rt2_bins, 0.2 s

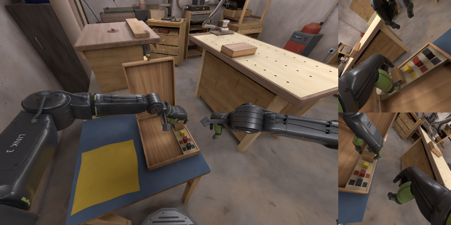R 424 -201 134, -1 0 -100, 100 0 -1, 20, tips 15 22 124, 15 72 126, 6 43 74, -10 40 66, -22 40 59. L 514 -61 76, 16 -3 -99, -29 95 -8, 29, tips 15 -17 124, 14 -77 126, 7 -45 63, -10 -43 56, -22 -42 51. Base. Camera 105 -4 581, 70 -1 -71, -2 -100 0

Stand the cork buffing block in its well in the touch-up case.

0 128 128 128 128 128 128 203 128 128 128 128 128 128 128 128 128 128 128 128 128 128 128 130 128 125 131 141 128 219 128 128 128 128 128 128 128 128 128 128 128 128 128 128 128 128 128 128
